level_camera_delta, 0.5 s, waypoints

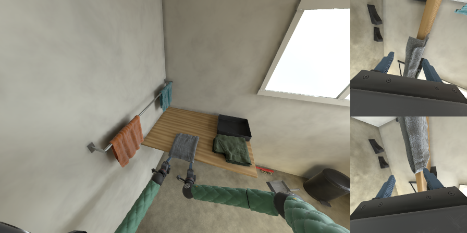R 125 934 505, 17 35 92, 6 -94 34, 75. L -50 933 562, 36 34 87, 13 -94 32, 75. Base. Head 9 37. Camera 1705, 0 61 79, 100 0 0

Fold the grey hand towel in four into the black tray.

R524502580502500505502 L534506580499502496502 B500500500
